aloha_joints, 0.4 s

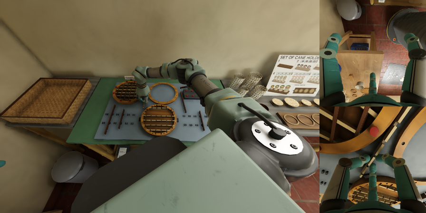R joints 78 26 -102 65 -116 83 -42, 595 -202 31, 0 0 -100, -52 -85 0, 16, tips 0 -16 146, 14 8 146, -13 8 146. L joints 114 78 -95 120 -123 129 -93, 359 402 316, 0 0 -100, 0 -100 0, 142, tips 0 82 147, 71 -41 147, -71 -41 147. Torso joints 418. Base. Head -30 53. Camera 90 -36 645, 52 -31 -80, -51 -86 0
[1.997, 1.354, -1.666, 2.096, -2.142, 2.259, -1.618, 1.00, 0.000, 0.082, 0.147, 0.071, -0.041, 0.147, -0.071, -0.041, 0.147, 1.364, 0.451, -1.778, 1.127, -2.032, 1.446, -0.736, 0.11, 0.000, -0.016, 0.146, 0.014, 0.008, 0.146, -0.013, 0.008, 0.146, 0.418, 0.000, 0.000, 0.000, -0.531, 0.919]

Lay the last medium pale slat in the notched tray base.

[1.997, 1.353, -1.666, 2.096, -2.142, 2.259, -1.618, 1.00, 0.000, 0.082, 0.147, 0.071, -0.041, 0.147, -0.071, -0.041, 0.147, 1.362, 0.451, -1.778, 1.125, -2.033, 1.444, -0.737, 0.01, 0.000, -0.009, 0.147, 0.008, 0.005, 0.147, -0.007, 0.004, 0.147, 0.418, 0.000, 0.000, 0.001, -0.530, 0.919]
